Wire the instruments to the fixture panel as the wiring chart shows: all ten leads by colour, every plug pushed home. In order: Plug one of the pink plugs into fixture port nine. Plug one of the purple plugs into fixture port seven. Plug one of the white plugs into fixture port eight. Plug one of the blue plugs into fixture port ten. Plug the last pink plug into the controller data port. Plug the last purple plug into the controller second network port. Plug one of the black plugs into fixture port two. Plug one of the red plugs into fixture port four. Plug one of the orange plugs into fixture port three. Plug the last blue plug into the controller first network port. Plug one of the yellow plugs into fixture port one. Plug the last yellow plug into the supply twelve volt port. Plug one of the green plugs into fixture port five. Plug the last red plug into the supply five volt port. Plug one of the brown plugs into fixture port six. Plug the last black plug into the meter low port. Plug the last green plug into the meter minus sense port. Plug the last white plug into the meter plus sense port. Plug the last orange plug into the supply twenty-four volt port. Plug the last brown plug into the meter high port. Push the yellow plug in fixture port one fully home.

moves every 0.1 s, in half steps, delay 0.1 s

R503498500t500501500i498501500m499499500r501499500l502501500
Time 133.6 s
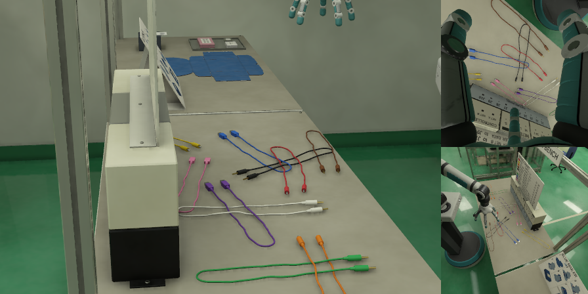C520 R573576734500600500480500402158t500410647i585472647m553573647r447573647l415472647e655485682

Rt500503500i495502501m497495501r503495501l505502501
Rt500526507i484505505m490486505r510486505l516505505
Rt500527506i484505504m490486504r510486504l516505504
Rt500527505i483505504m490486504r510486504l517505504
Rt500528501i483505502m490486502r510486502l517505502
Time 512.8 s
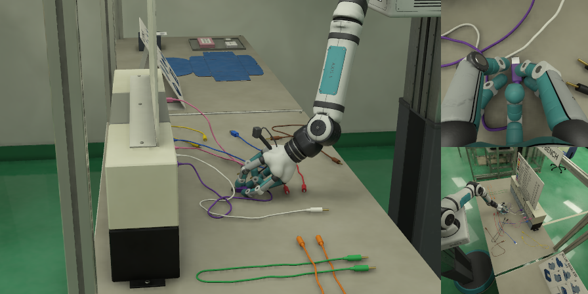C520 R517672647425565512561561550030t500475647i513495647m514519645r513483593l483494647e590544687

Ri498497499m500510503l500502500
Ri501502499m498509503
Ri503504500m495507503l499502500
Rm493505502l498503500
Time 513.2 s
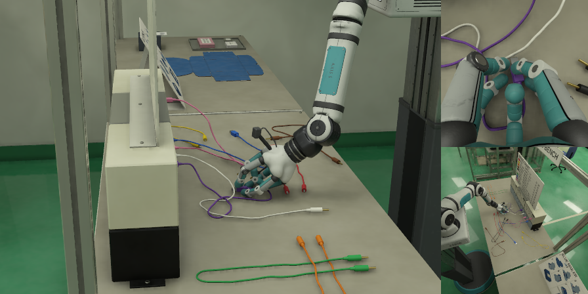C520 R517672647425566511561561550030t500475647i511492646m514519644r513483593l483494646e590544687

Ri502502500m492505502
hold
hold
hold
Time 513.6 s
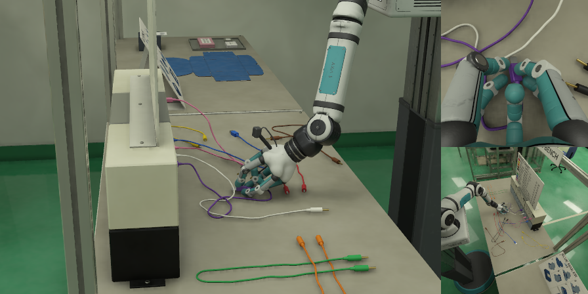C520 R517672648425566512561561550029t500475647i513495647m512518645r513483593l482494646e590544687

Ri507498500m504506499l496499500
Rl495498500
Ri507498500m504506499l493498501
Ri507498500m503507499l490498503
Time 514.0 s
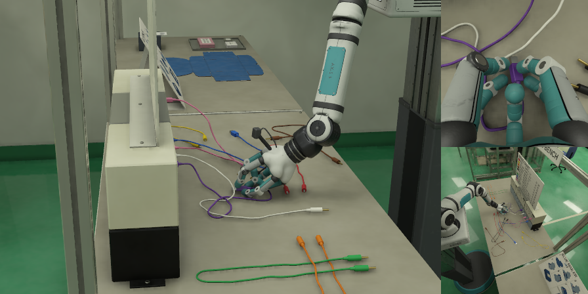C520 R517672647425566512561561550030t500475647i520493646m514519642r513483593l483493644e590544687

Ri508498500m502510501l488499505
Ri508498501m503513503l489500505
hold
hold
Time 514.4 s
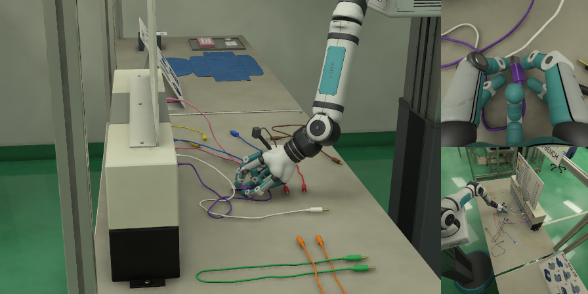C520 R517672647425566511561561550033t500475647i527491647m516523642r513483593l480492646e590544687

Rm501503503l500502501
Rl501504502
Rm500502503l500505502
Rm499504503l499506501
Rm499506503l497507500
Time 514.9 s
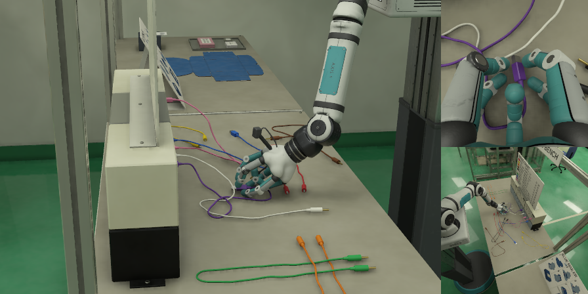C520 R517672647425566511561561550034t500475647i529491647m517523644r513483593l482493648e590544687

R497502506500496500500m499509504l495508499
R496502507500494500500
R495504509500492500500
R495508509500492500500
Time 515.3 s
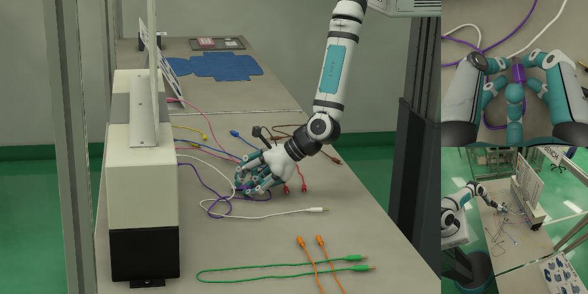C520 R517671647425565509559561552034t500475647i529491647m515524645r513483593l480496646e590542687

R495510509
Rm503503501l501497501
Rm506505501l501494501
Rm508507501l501493501
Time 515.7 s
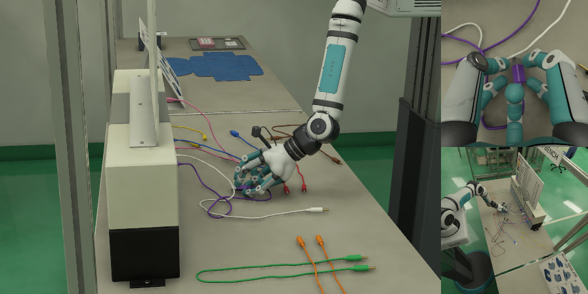C520 R517672647425566507558561554033t500475647i529491647m516522643r513483593l482493646e589542687

Ri492502500m504503503l498495501
Ri493502501m497497502l497499501
Ri493502501m493497501l498503500
Ri493502501m490499501l499507500
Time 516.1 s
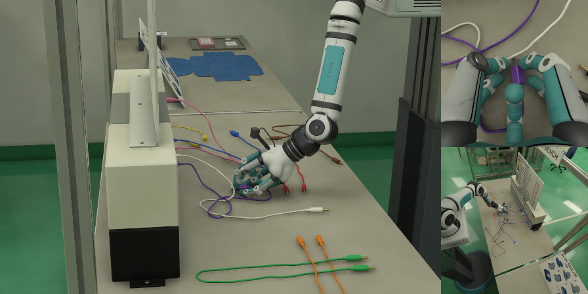C520 R516672648425565508558561554033t500475647i523492648m518520644r513483593l481489647e589543687

Ri493502500m488500501l499512499
Ri492503499m487502501
Ri493502498m490506502l500512498
Rm495511502l499512498
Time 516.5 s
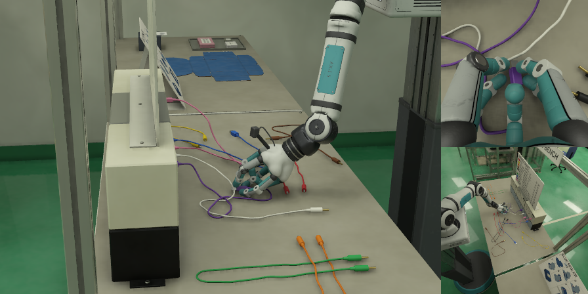C520 R516672648424565507558561554028t500475647i514495648m511517646r513483593l481495646e589543688

Ri497501499m499515502
hold
hold
hold
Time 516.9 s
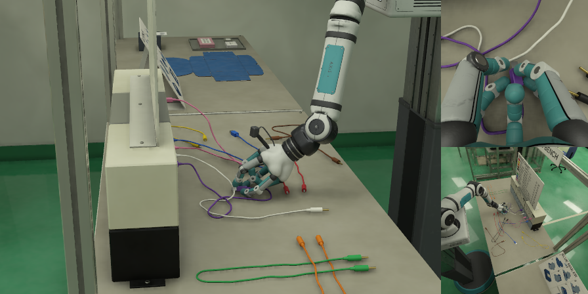C520 R515671647424565507558561554030t500475647i512496647m513519646r513483593l483499644e589543687

hold
Ri494502499m504503502l496493503
Rm507505503l493488505
Ri492503497m509508503l491485505
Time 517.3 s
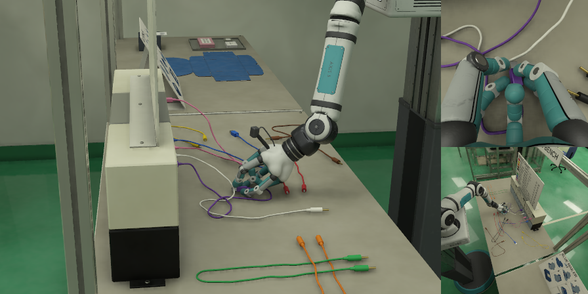C520 R516672647424565507558561554030t500475647i511495648m514518645r513483593l483496645e589543687

Ri490506495m508511504l490487504
Ri489508494m505512503l498499500
Rm501511502l503507498
Rm496510502l506510498
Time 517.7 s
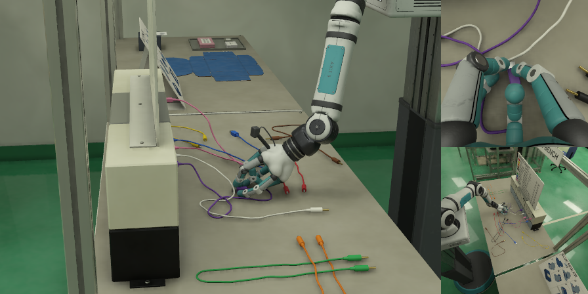C520 R516671647424565507558561554035t500475647i507496647m520522647r513483593l476487649e589543687

Rm492509501l505507498
Rm490506501
Rm489504501
Rm488503500
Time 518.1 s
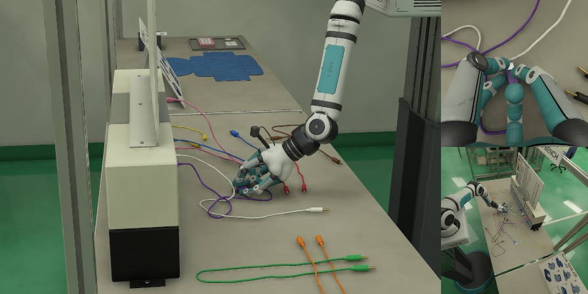C520 R516671648424565508558561554033t500475647i505497646m518522647r513483593l480493647e589543687

Ri493506495m488503499
Ri492506495m493504499l507502500
Rm497503499l514505493
Ri492506494m494496500l514505492
Ri490506494l513504493
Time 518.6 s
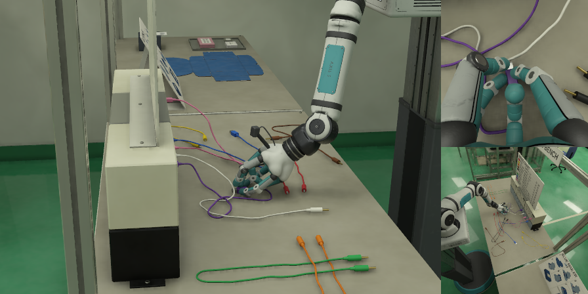C520 R516671648424565508558561554032t500475647i506497647m516521647r513483593l484495646e589543687

Ri488505493m496497501l509504496
Ri486505491m499501501l506503497
Ri485505491m501503503l504504498
Ri484505490m502503503
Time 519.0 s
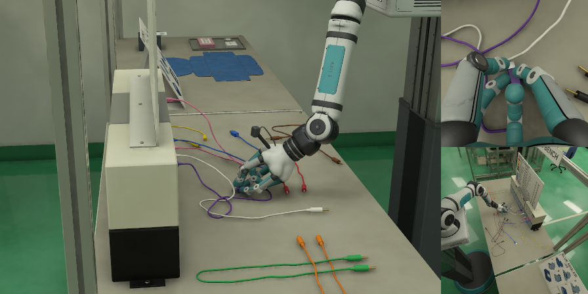C520 R516671648424565508558561554029t500475647i508498648m513517648r513483593l487495645e589543687

Rm502504503l505503497
hold
hold
Ri507498501m491491496l513504493
Rm491490494l514504492
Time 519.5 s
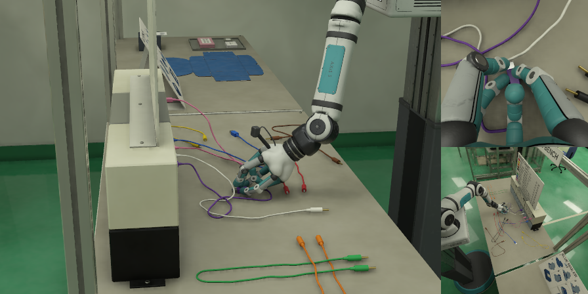C520 R516671648424565508558561554029t500475647i507497647m514516649r513483593l485495646e589543687

Ri507498501m491492495l512505493
Ri507498501m493495496l509506494
R500502506499500499500i507498500
Ri507498500l508507494
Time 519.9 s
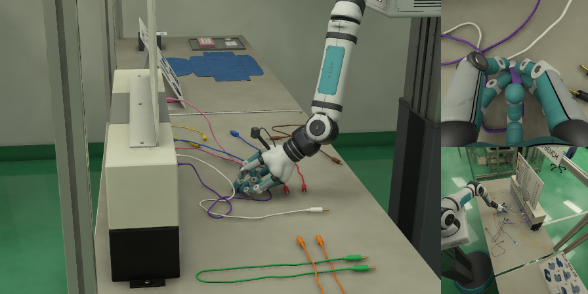C520 R516672647425565507558561554025t500475647i515494648m511511647r513483593l491494644e589543687

Ri507498500
hold
hold
Ri501500499m489490492l512508491
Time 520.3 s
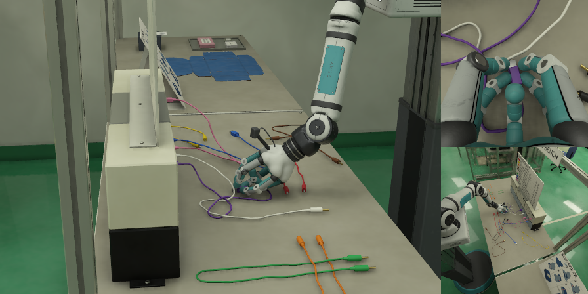C520 R516672647425566507558561554025t500475647i523492648m511511647r513483593l491493644e589543687

hold
hold
hold
hold
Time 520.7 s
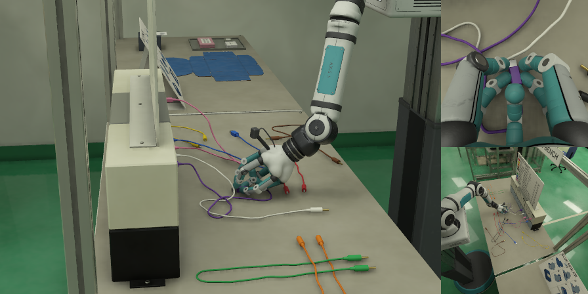C520 R516672648425566507558561554024t500475647i523492647m511510647r513483593l491493644e589543688

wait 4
R502492504
R502484504
R500474503
R500466500
R501460501
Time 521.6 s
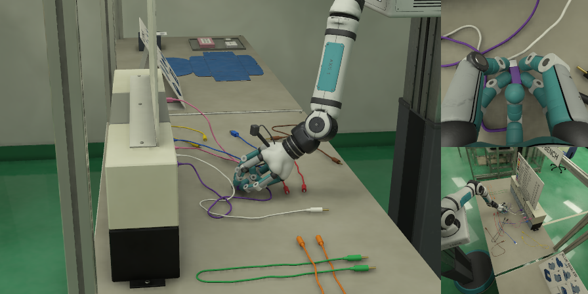C520 R516670648425566507558561553024t500475647i523492647m511510647r513483593l491493644e588540687

R501458501
R502466504
R502478504
hold
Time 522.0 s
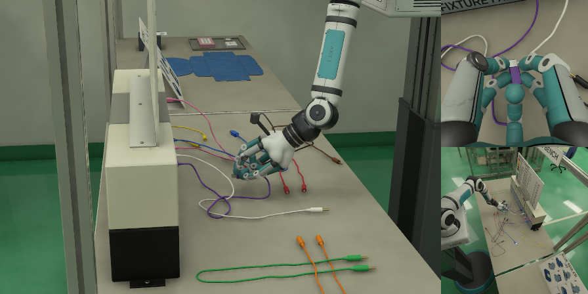C520 R516662648425566507558561554024t500475647i523492647m511510647r513483593l491493644e588531686

R501494501
hold
hold
R503492511500502500500
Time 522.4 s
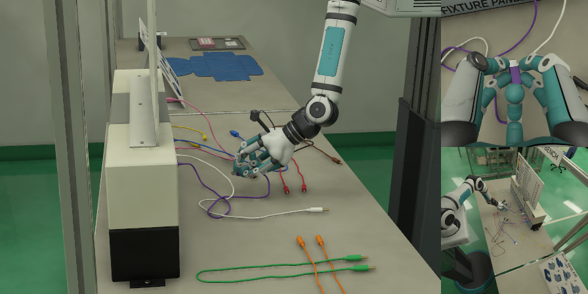C520 R516661648425566507558561553024t500475647i523492647m511510647r513483593l491493644e588530686

R501486523500506500500
R500476538500510500500
R502468551500514500500
R499458562500518500500
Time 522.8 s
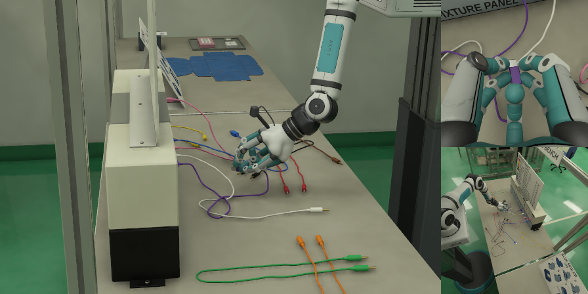C520 R516658654426566511561561550024t500475647i523492647m511510647r513483593l491493644e587524687

R500454574500520500500
R499452578500520500500
R497454582501518501500
R495456585501516501500
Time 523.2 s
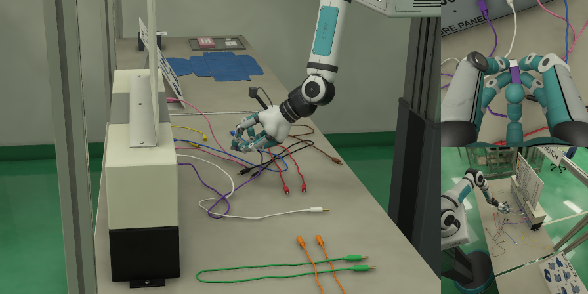C520 R515648669428566521568561541024t500475647i523492647m510510647r513483593l491493644e583512691

R495458588500512500500
R492460591500510500500
R491462592500508500500
R489462591501508501500
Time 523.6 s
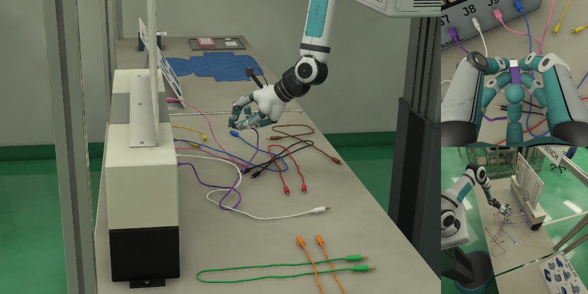C520 R513640689430566527571561535024t500475647i523492647m510511647r513483593l491493644e578500699

R491462590503506500500
R488462587
R482464581500498500500
R477468572500494500500
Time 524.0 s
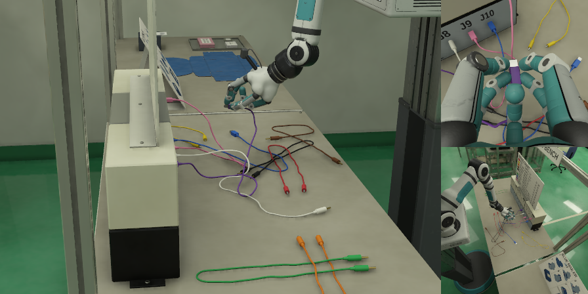C520 R510632707431566529572561534024t500475647i523492647m510511647r513483593l491493644e572491709

R471470558500490500500
R464472532503484500500
R459478509503482500500
R455484480503480500500
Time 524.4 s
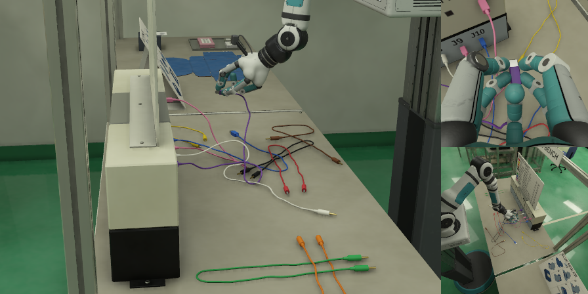C520 R504626717429566524569560539024t500475647i523492647m510511647r513483593l491493644e569486717

R453490459506478500500
R451492449506478500500
R450494448504478498500
R449502455504480498500
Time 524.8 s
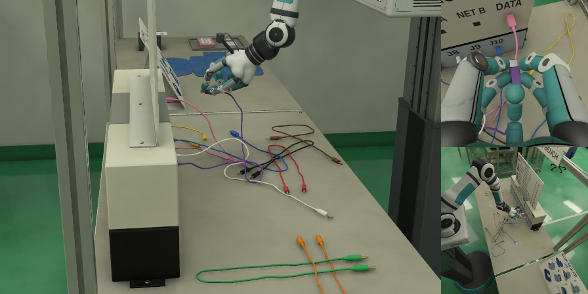C520 R493624709426566515562558552024t500475647i523492647m510511647r513483593l491493644e567487718

R449510464503486500500
R450520475501490499500
R451524485
R459524494
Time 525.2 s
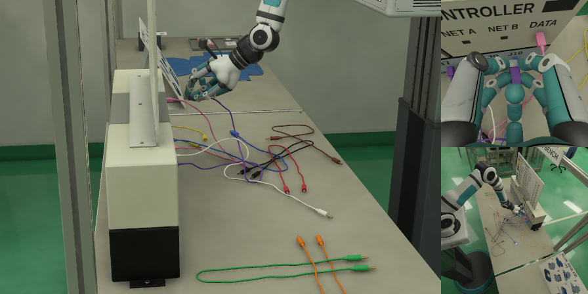C520 R481627700426566509557556560024t500475647i523492647m510511647r513483593l491493644e564493718

R467520497499498501500
R479512499
R489504500
R497500503
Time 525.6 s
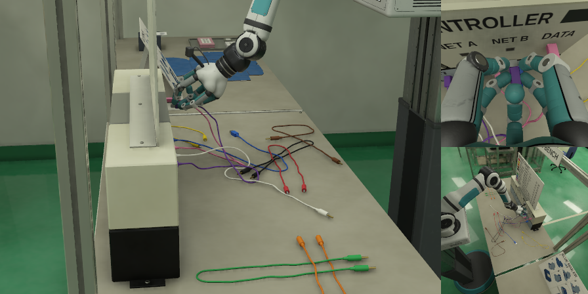C520 R473632698425566508556556561024t500475647i523492647m510511647r513483593l491493644e561500719

R500498503
hold
hold
Rt500504500i496501500
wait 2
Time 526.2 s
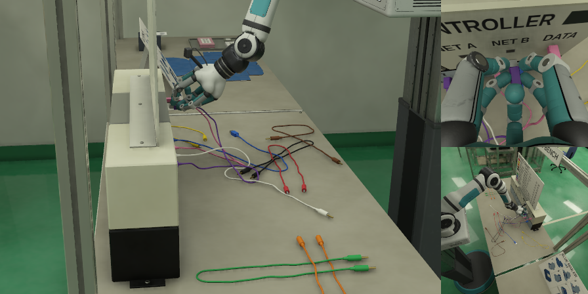C520 R473632698425566508556556561023t500477647i521493647m510511647r513483593l491493644e561500719

hold
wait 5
R499496501500498500500
R494496500501496499500
R489496500503496500500
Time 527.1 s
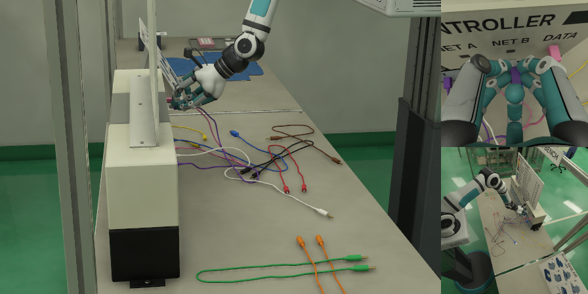C520 R473632698425566507556556561022t500479647i519494647m510511647r513483593l491493644e561500719

R486498501501496501500
R487498502502496504500
R489498500502498504500
R492498500500500506500
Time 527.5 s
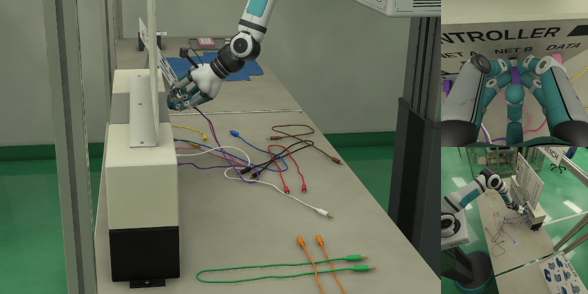C520 R469632698424565506553556564022t500479647i519494647m510511647r513483593l491493644e560502720

R496498502499500507500
R497496500500500506500
hold
hold
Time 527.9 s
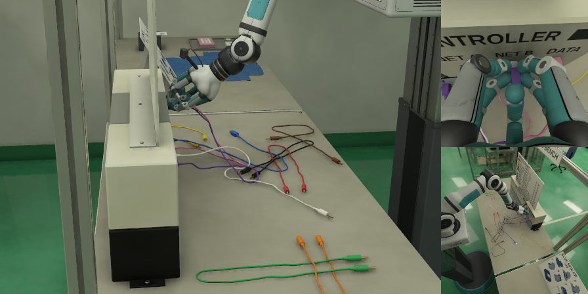C520 R468632697422562506551557564022t500479647i519494647m510511647r513483593l491494644e560503719

hold
R497498503500500506500
R497498503500500511500
R494498503501500517500
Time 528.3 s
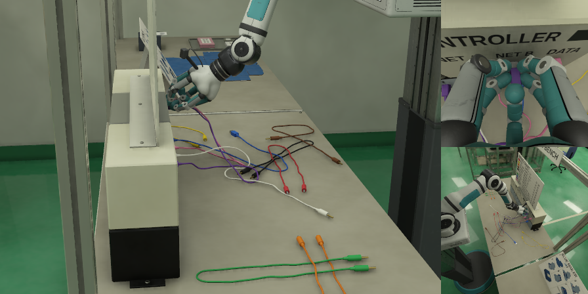C520 R468632697421560507550558564022t500479647i519494647m510511647r513483593l491494644e560505718

R494498503502500518500
R496498502501500517500
R496496502499500516500
hold
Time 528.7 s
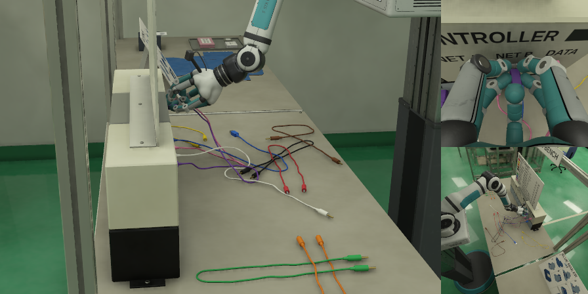C520 R468632697415552507544562565022t500479647i519494647m510512647r513483593l490495643e560508717

R496494502500500506500
hold
R497496503
hold
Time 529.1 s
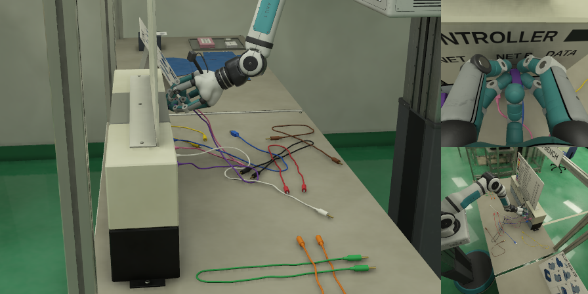C520 R467632697413548507541564565022t500479647i519494647m510512647r513483593l490495643e559509717

R497496503499500504500
R496496502500500511500
R496496502500500511500
hold
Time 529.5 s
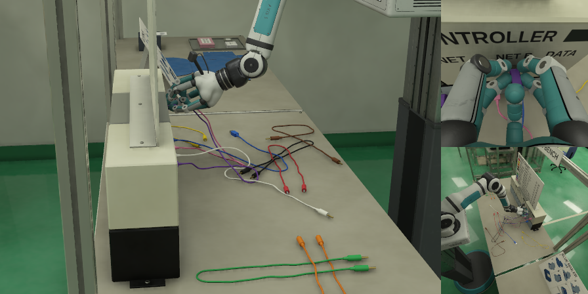C520 R467632697411544507538565565022t500479647i519494647m510512647r513483593l490495643e559512716

R494496503500500503500
hold
hold
Rm504506500l493498500
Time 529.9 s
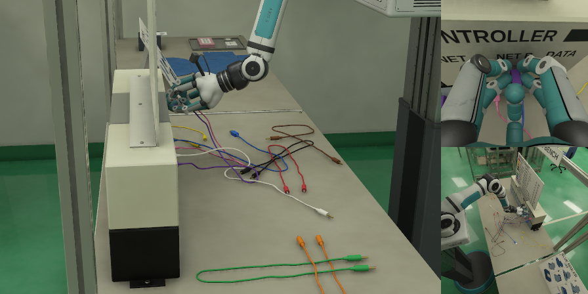C520 R467632697410543507537566566022t500479647i519494647m510512647r513483593l490495643e559512716

hold
R497496503m504506500
Rt500499501m502503501l493497500
Rt500499501m500499501l493497500
